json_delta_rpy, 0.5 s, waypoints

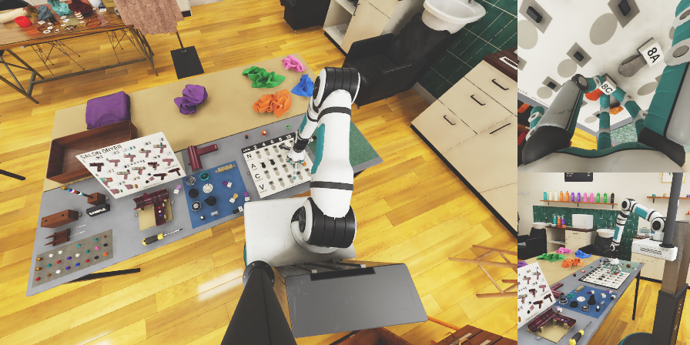R 508 -91 836, -2 0 -100, 16 -99 0, 23, tips 0 -14 148, 112 -36 129, 12 21 147, -10 18 146, -112 -37 129. Base. Camera 4 180 1799, 42 -4 -90, -10 -100 0

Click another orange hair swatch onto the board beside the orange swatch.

{"arm": {"position": {"x": -1.3, "y": 1.0, "z": -19.9}, "grip": 0.05, "thumb": {"thumb_x": 0.0, "thumb_y": 25.5, "thumb_z": -16.2}, "index": {"index_x": 0.2, "index_y": -0.1, "index_z": -0.2}, "middle": {"middle_x": -9.5, "middle_y": -18.9, "middle_z": -11.2}, "ring": {"ring_x": 7.7, "ring_y": -17.4, "ring_z": -10.2}, "little": {"little_x": -0.2, "little_y": -0.1, "little_z": -0.2}}}
